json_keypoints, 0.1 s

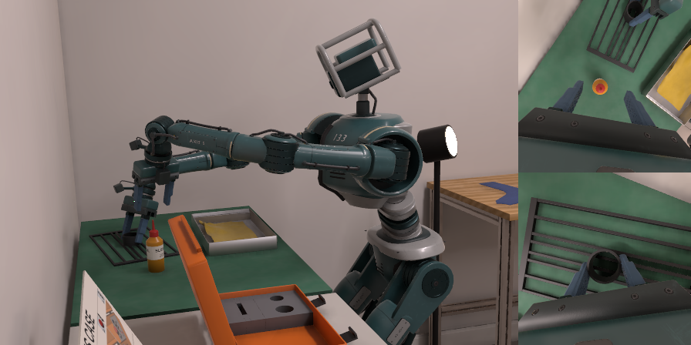R 699 -182 25, 33 25 -91, 61 -79 0, 53. L 643 70 183, 14 -31 -94, -91 -42 0, 75. Base. Camera 729 1754 569, -21 -96 -19, -97 22 -4
{"right": {"points": [659.4, -211.5, 134.2, 676.3, -152.9, 24.5, 720.7, -211.0, 24.7]}, "left": {"points": [626.1, 107.0, 296.2, 600.1, 50.2, 183.3, 686.0, 90.0, 183.2]}, "base": [0.0, 0.0, 0.000]}

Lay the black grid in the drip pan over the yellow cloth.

{"right": {"points": [659.4, -211.4, 151.2, 679.2, -156.7, 41.5, 717.8, -207.2, 41.7]}, "left": {"points": [626.1, 107.1, 296.2, 600.1, 50.3, 183.3, 686.0, 90.0, 183.2]}, "base": [-0.1, 0.1, 0.000]}
